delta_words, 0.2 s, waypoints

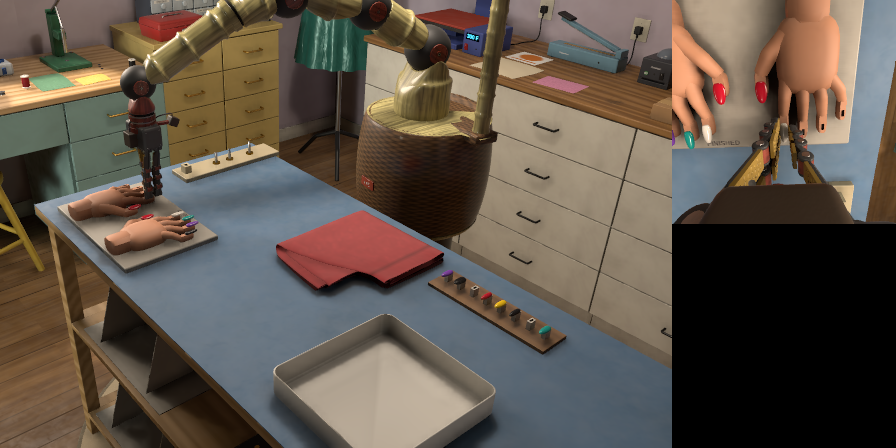R -446 808 1591, 1 100 0, -67 0 75, 13. Camera 1661, 2 49 87, 100 -3 0

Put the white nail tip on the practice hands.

R down 4 tipaway 0 close 4
